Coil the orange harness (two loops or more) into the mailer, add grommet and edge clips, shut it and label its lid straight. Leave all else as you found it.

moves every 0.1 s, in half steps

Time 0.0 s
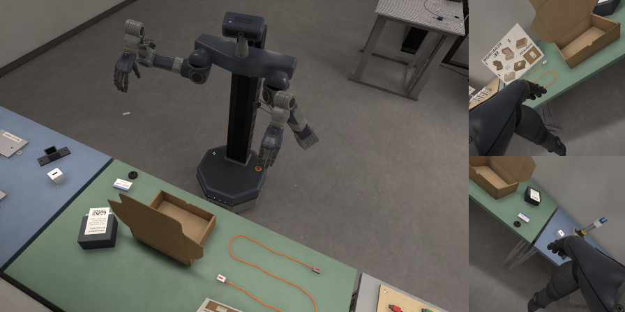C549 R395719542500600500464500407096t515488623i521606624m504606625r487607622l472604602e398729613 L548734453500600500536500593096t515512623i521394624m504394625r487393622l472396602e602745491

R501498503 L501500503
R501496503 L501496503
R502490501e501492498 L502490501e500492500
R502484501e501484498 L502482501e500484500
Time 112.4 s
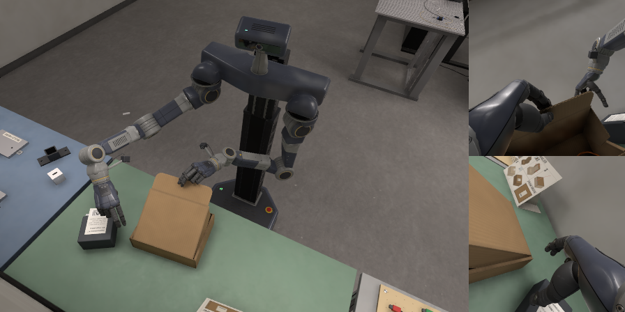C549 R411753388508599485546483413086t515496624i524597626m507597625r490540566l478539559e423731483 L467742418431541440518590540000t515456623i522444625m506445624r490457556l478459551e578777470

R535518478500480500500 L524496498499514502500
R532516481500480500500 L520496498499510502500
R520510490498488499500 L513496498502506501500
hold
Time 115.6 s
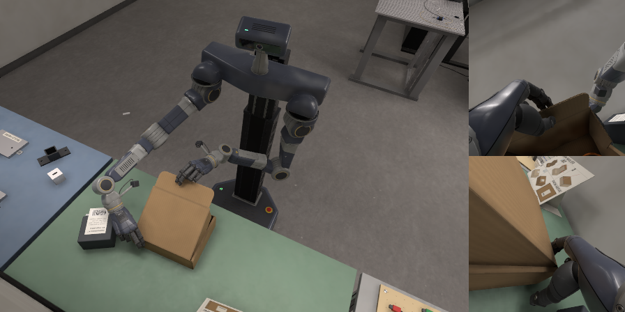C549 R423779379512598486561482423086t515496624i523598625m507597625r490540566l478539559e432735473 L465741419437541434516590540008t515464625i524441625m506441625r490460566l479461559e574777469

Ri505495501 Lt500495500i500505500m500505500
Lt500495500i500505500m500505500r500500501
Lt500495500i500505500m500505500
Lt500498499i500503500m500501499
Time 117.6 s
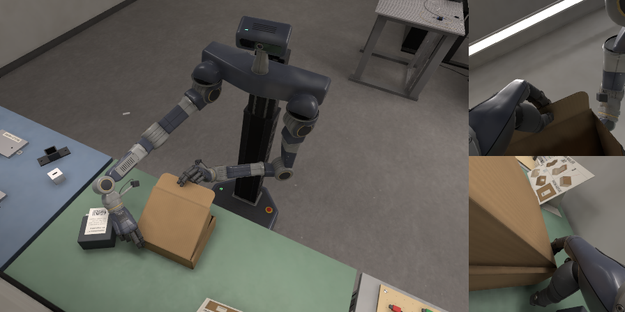C549 R423779379511598486561482423085t515496624i523596625m507597625r490540566l478539559e432734472 L465746420433499426499600499000t515458624i522445625m505446625r490456556l478459551e577777469

L493526478485500506500
Ri505496501 L491526476485500506500
L489526475485500506500
L489526475485500506500
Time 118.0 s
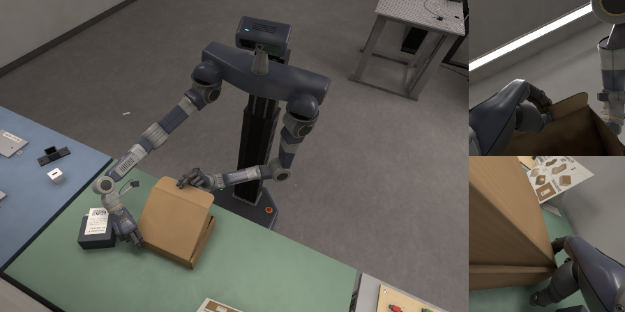C549 R423779379511598486561482422085t515496624i522597625m507597625r490540566l478539559e432734472 L464749418434485427494599486000t515457623i524445625m505444625r490457556l478459551e573777467

Ri506495501 L491518478
Ri506496501
L498508489503502499500
hold
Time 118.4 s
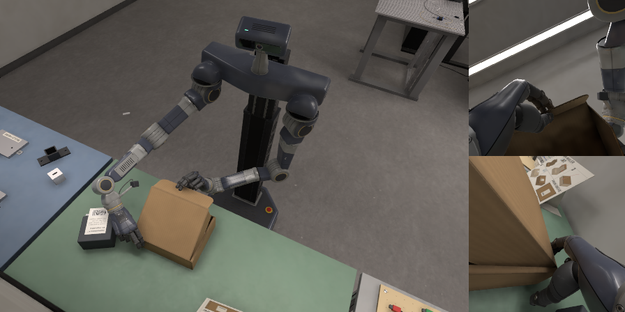C549 R423779379511598486561482423086t515496624i523597625m507597625r490540566l478539559e432734472 L464750417433482428492598483000t514457623i524445625m505444625r490457556l478459551e571776466

hold
Ri506496501 L496506486t503479490i498510496m500512494
L495504484t501492497i499504499m500505498
L495506484t500501500i500499500m500500501
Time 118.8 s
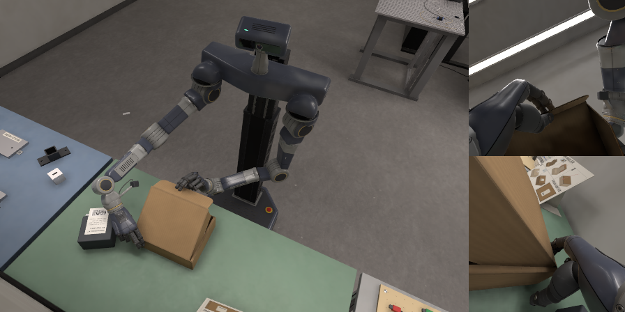C549 R423779379511598486561482423086t515496624i524598625m507597625r490540566l478539559e432734472 L463750416433482428492598483000t514458624i524445625m505443625r490457556l478459551e571776466

L496512486t500502500i500498500m500499500
L497516490508498496500t500502500i500497500m500498500
L498518493513498494500t500503500i500496500m500498499
L500518494515500493500t501513500i500489500m500491499r500500503l501502502
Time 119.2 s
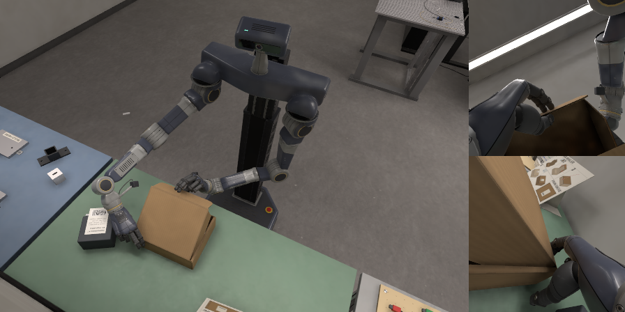C549 R423779379511598486561482423086t515496624i525597625m507597625r490540566l478539559e432734473 L463753415433487427495599488010t514462624i524439625m505435626r490457556l478459551e571776466

Ri504496501 L500520494515500493500t501521500i501480499m501483498r500502506l501502505
L501520492517500493500t501521500i500476498m501481498r500504505l500501504
Ri503496501 L500518494517500493500i499480498m501486498r500502505l500500503
L501514496515500493500i499495500m501493499r500501505
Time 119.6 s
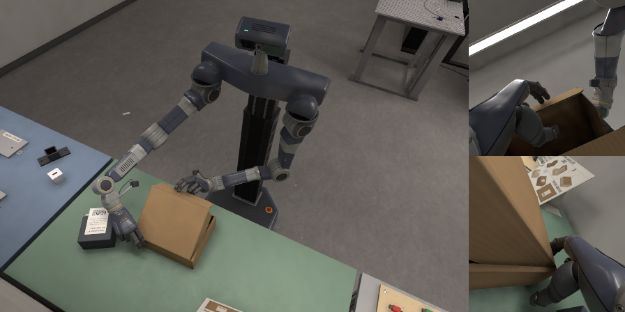C549 R423779379511598486561482423085t515496624i525597626m507597625r490540566l478539559e432735473 L463757415433499426500600499056t515484624i524413624m506413624r490460563l478461556e573777467

L501514496515500494500i500505501m501504501l500500502
Ri502497501 L502514494515500494500t500501501i500508502m500507502r500500504
L500518494515500493500m500511502r500500503l500500502
Ri502496501 L499522491518500491500i500504500m499513501r500500501
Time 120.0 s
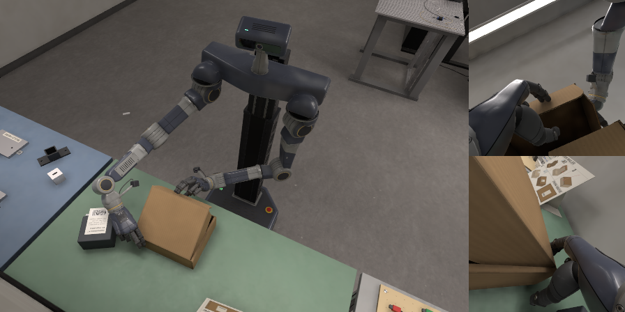C549 R423779379511598486561482423086t515496624i524598626m507597625r490540566l478539559e432735473 L463759415433508426503600508055t515486625i523420626m507411626r490460567l478461558e575777468

L497524490522500491500i500502500m499516500r500500499
Ri502496500 L497526490525502489500m499516499l501500501
L499524491523502489500m499514499
L501518490523500489500
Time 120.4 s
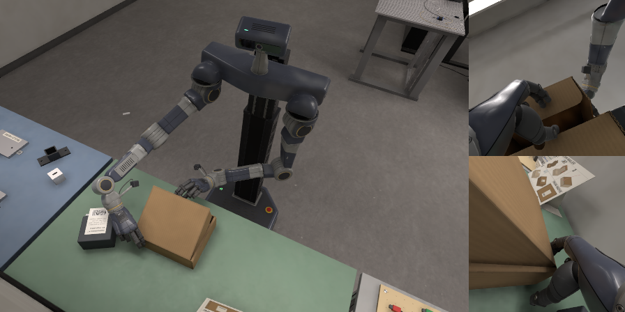C549 R423779379511598486562482423085t515496624i524596625m507597625r490540566l478539559e432735473 L462764414434524429510597523041t515481624i524421626m506428624r490460566l479461559e576777469

L503516497525500489500t500504500m499502500
L516498527531502490500t499507500m499499501
Ri502498501 L530476559536504487500t499511500m500496501
L532452572538504488500m500495501
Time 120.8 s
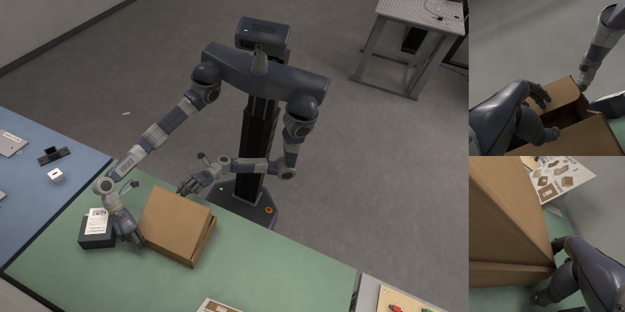C549 R423780379511598487562483424085t515496624i525596626m507597625r490540566l478539559e432735473 L466762422435545438518587545047t515487624i524421626m506427625r490460566l479461559e581777470

Ri500499500 L528436567536502487500t500501500m500494501
L519426543530502487500m500495501
Ri499501500 L507418517523502489500t500498500m501496500
Ri499502500 L499410497518502491500
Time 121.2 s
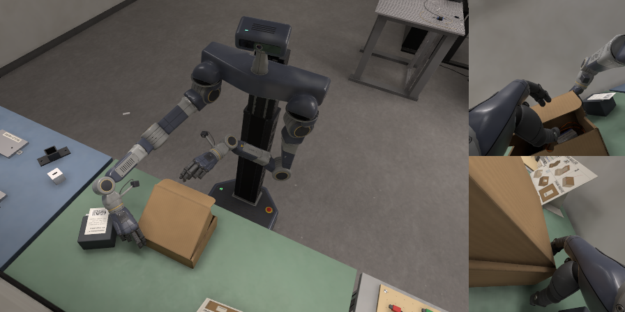C549 R423780380511599487563483424085t515496624i525596626m507597625r490540566l478539559e432735473 L469746430439562451525574562050t515487624i524421626m506421625r490460566l479461559e576777469

L494412485513502494500e417490497
L498444489
Ri500501500
L504498499500498500500
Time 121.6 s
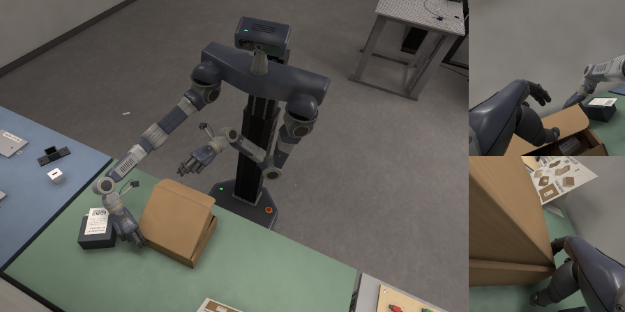C549 R423780380511599487563483424086t515496624i524597626m507597625r490540566l478539559e432735473 L468736428440566454527571565050t515486624i524421626m507420625r490460566l479461559e564775469

hold
hold
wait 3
L504500499
hold
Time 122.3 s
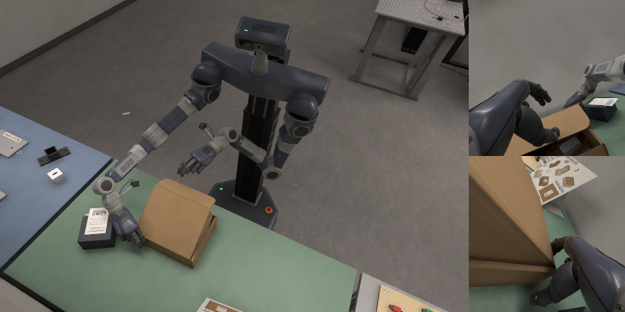C549 R423780380511599487563483424086t515496624i524597626m507597625r490540566l478539559e432735473 L468736428441566453527571565050t515486624i524421626m507420625r490460566l479461559e564775469

hold
L502498501
hold
L496504482500502500500
L485512444500504500500
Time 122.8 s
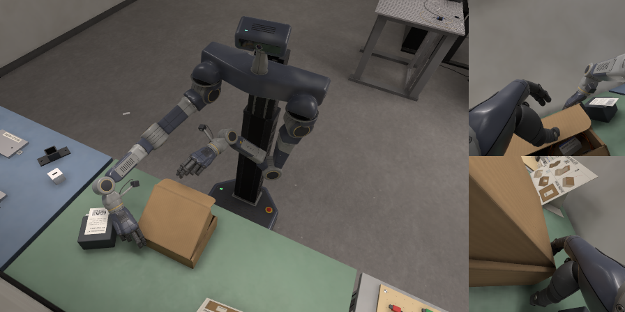C549 R423780380511599487563483424086t515496624i524597626m507597625r490540566l478539559e432735473 L467737425440566454528571565050t515486624i524421626m507420625r490460566l479461559e564775468

L480526428499504502500
L483540439499504502500
L488548456
L488550466
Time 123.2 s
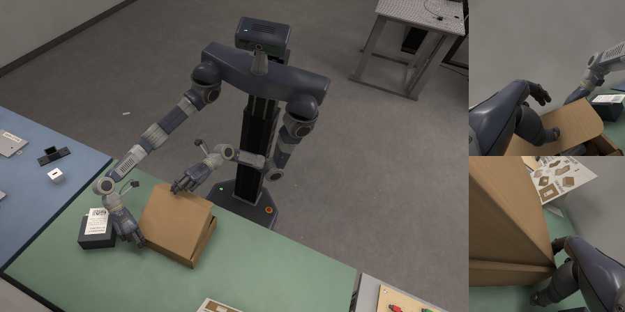C549 R423780380511599487563483424086t515496624i524597626m507597625r490540566l478539559e432735473 L463746412439565455529571564050t515486624i524421626m507420625r490460566l479461559e565776467

L490552473500500500500
L494554481
Ri500500499 L499552489
L504548501
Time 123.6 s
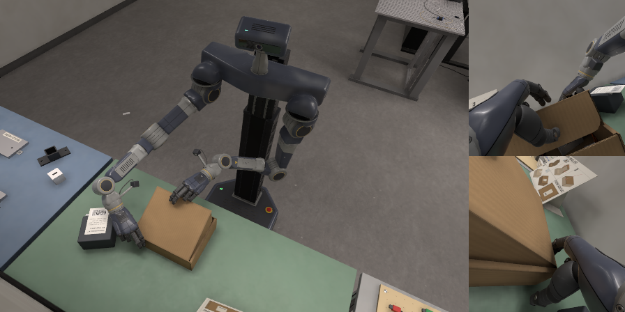C549 R423780380511599487562483424086t515496624i522597625m507597625r490540566l478539559e432735473 L462757409439566455529571564051t515487624i524421626m507420625r490460565l479461559e569776468

L506542508505500498500t499498501
Ri502500500 L505530510515500494500
Ri503500500 L506514508525498489500t500497500
L506498508537500485500t500499500
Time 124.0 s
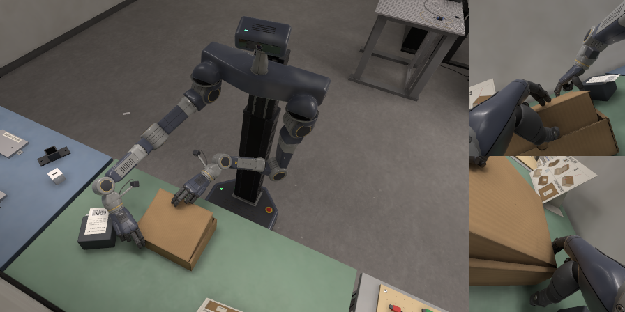C549 R423780380511599487562483424086t515496624i523597625m507597625r490540566l478539559e432735473 L463762411444575464532559574049t515485625i524421626m507420625r490460565l479461559e569776468

L505494510542502483500r500500502
L506500513535502484500t500501500
Ri501501501 L506516515523502489500m499503500r499500500
R503498503 L506530515510500495500r500500499
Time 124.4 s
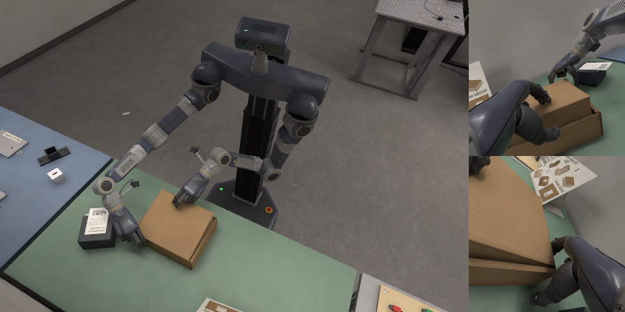C549 R423780380511599487563483424086t515496624i525598625m507597625r490540566l478539559e432735473 L464764414451585483537538584051t515486625i524421626m506417626r490460567l479461559e561775465

Ri499500500 L507530511m499505500
L504516506m500506500
L503504503m500506499
Lm500506499
Lm499506499
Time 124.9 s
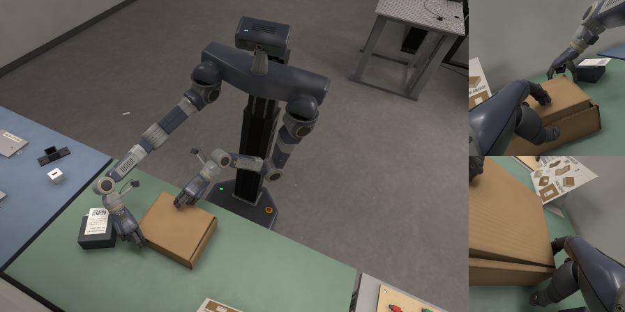C549 R423780380511599487563483424086t515496624i524597625m507597625r490540566l478539559e432735473 L464767415451586483537538585050t515486625i524421626m507419626r490460566l479461559e564775466

R500478500t500508500i500491500m500492500 L503508503
R496442501t500512500i500487500m500488500 L502522505m500506499
R482420509495504496500t500511500i500488500m500488500 L504530506
R464418526484508490500t500510500i500488500m500488500 L504530506m500504499
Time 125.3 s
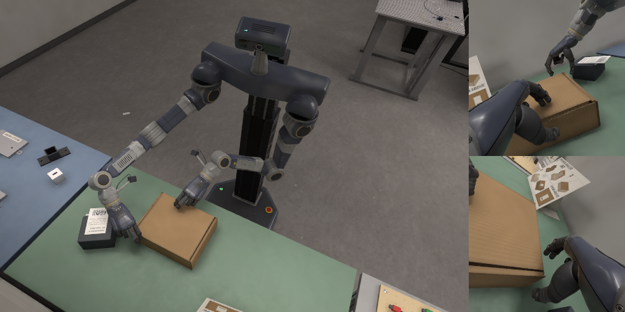C549 R421770380512598485562481424063t515507625i524585625m507586625r490540566l478539559e430732474 L464770415451585482537539584049t515486625i524421626m507421625r490460566l479461559e566776467

R445432544474512483500t500510500i500488500m500488500 L504532506m499504500
R429450560465518479500t500510500i500488500m500488500 L501530504
R424468569461526478500t500509500i500495500m500495500e492560586 L500526500506500496500
R422482573459530478500t500509500i500495500m500495500e505566584 L500526500m498509501
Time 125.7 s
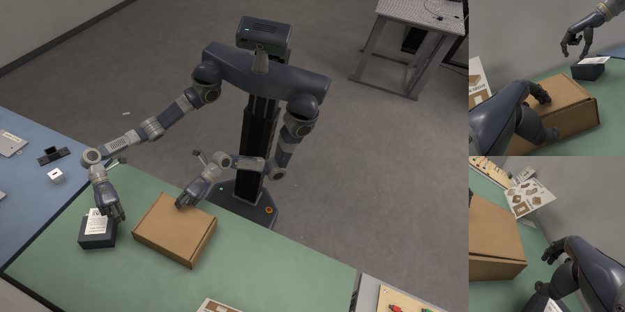C549 R407757392521589459546455424038t515519625i524572625m506572625r490540566l478539559e426741489 L465771416449584481536541583051t515486625i524421626m507417624r490460566l479461559e568776467

R422488575462534481500t501502499m500497499e519564574 Lm498510501
R422492575470538483500t501510498i499491499m500491498r500500498l501500498
R424496573471538486500t500504499i500498499m500498499r500500501l501500500 L500504500m498511501
R428498575470538490500t501513498i499495499m500495499r500500499l500500499 L501466498508502494500
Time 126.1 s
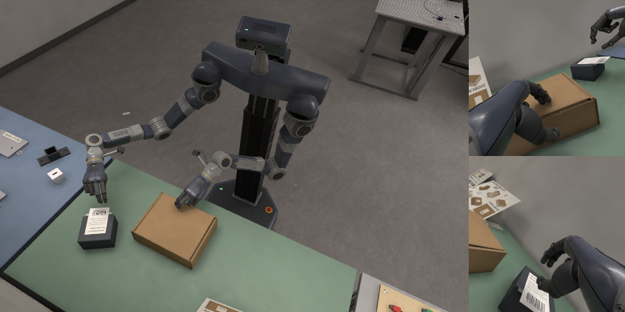C549 R390754407516572433519431430022t515528623i523565625m506565624r490540565l479539558e432754503 L465770416450585481537540584051t515486625i524421626m507418625r490460566l479461559e567776467

R446498560477530494500t500497501i501503501m500503501r500500501l500500501 L497432484504512501500m498512500
R479496531491514497500 L495410465496528511500m500501500
R502496507498504499500 L505424442496542511500m501494500
L516450423497548501500m501493500
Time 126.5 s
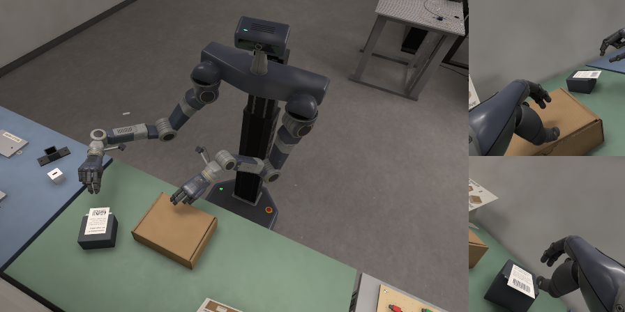C549 R382754415508564424506423436027t515526624i524568626m507568625r490540566l479539559e437759508 L463756409445583491551542575047t515486625i524421626m506425625r490460566l479461559e560774462

L524470411499548491500
L531476405503548478500
L539478405501548466500m500499500
L549474413493540458500
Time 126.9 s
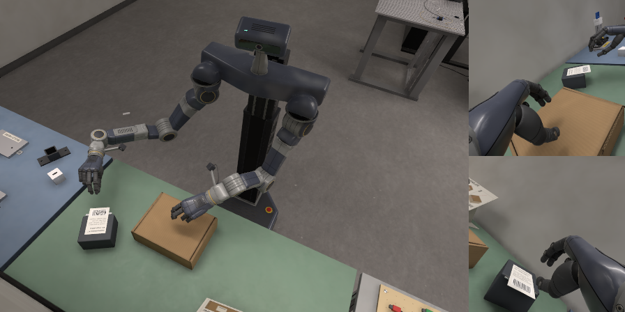C549 R382754414508564424506424436028t515525624i524568626m507568625r490540566l479539559e437759508 L470751389459591510580531551049t515486625i524421626m506421625r490460566l479461559e549764441

R503498503 L558476423487530451500
L567480434480520447500
L564488448478512452500
L537494472486506474500
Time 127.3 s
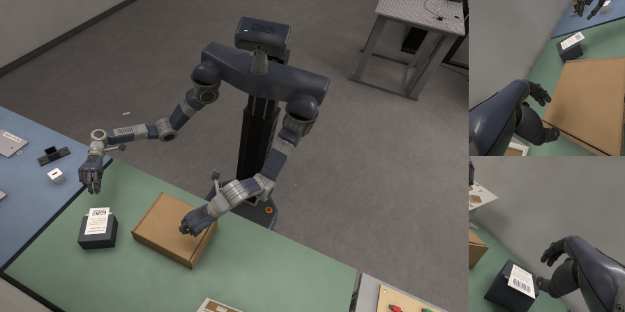C549 R382754414508564424507424436028t515525624i524568626m507568625r490540566l479539559e437759508 L485747374496600502594503534050t515486625i524421626m506421625r490460566l479461559e546749423

L513498494
hold
hold
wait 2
R504498499 L501500503
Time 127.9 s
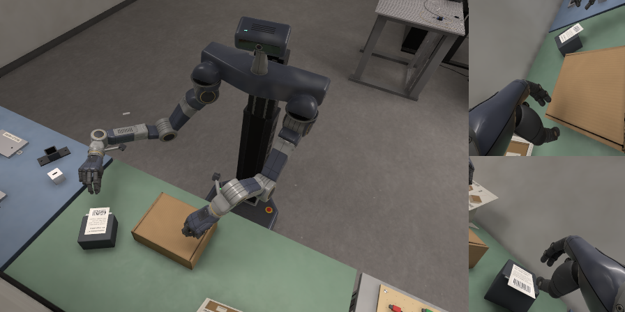C549 R382754415508564424507424436028t515525624i524568626m507568625r490540566l479539559e437759508 L486747373500600500594500534050t515486625i524421626m506421625r490460566l479461559e547749422

hold
hold
R504538501 L502498501
R504578501
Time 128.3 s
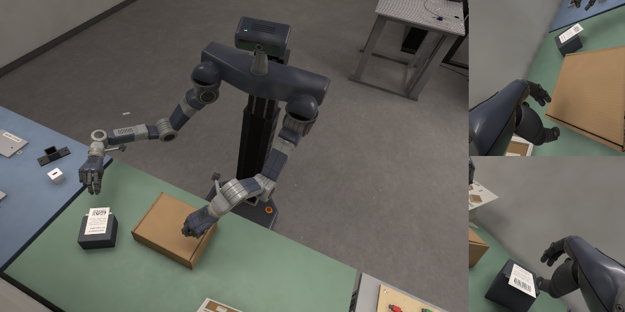C549 R382758414508565424507424436028t515525624i524568626m507568625r490540566l479539559e437760507 L486747373500600500594500534050t515486625i524421626m506421625r490460566l479461559e546749422

R504582495
R503562486e499498491
R505538479
R507516468
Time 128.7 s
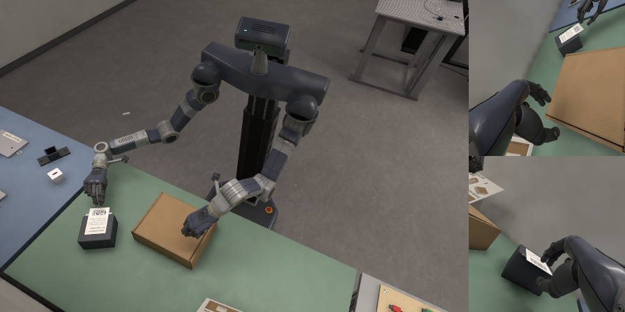C549 R382772411508564424507423436028t515525624i524568626m507568625r490540566l479539559e439761506 L486747373500600500594500534050t515486625i524421626m506421625r490460566l479461559e546749422

R507502462
R506500464
R505500479
hold
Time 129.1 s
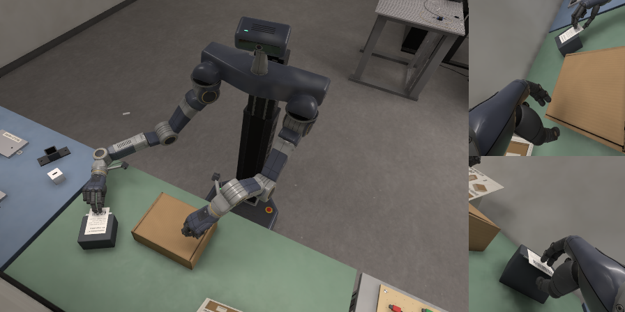C549 R383773404509564424507424436028t515525624i524568626m507568625r490540566l479539559e438759501 L486747373500600500594500534050t515486625i524421626m506421625r490460566l479461559e546749422

hold
hold
hold
hold
Rt500505500i500494500m500496500
